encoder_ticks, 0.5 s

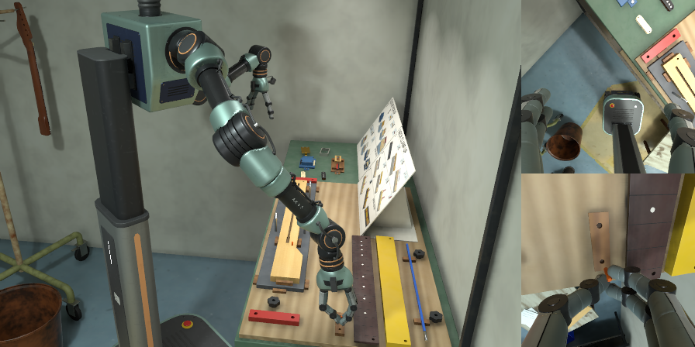R joints -42 62 64 69 -32 26, 156 -720 69, 5 -23 -97, 68 -71 20, 0, tips 0 -7 145, 12 8 146, -12 4 145. L joints 38 -7 75 -6 -114 92, 594 181 304, 0 0 -100, 0 -100 0, 126, tips 0 75 145, 12 -74 147, -12 -74 147. Torso joints 918. Base. Camera -605 -1371 936, 55 72 -42, 79 -61 0
1576,2749,2780,2835,1680,2343,0,0,-7,145,12,8,146,-12,4,145,2485,1964,2904,1976,754,3094,126,0,75,145,12,-74,147,-12,-74,147,918,0,0,2048

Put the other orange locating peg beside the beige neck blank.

1523,2790,2815,2859,1700,2380,0,0,-2,143,12,1,144,-12,4,145,2485,1964,2904,1976,754,3094,126,0,75,145,12,-74,147,-12,-74,147,918,0,0,2048
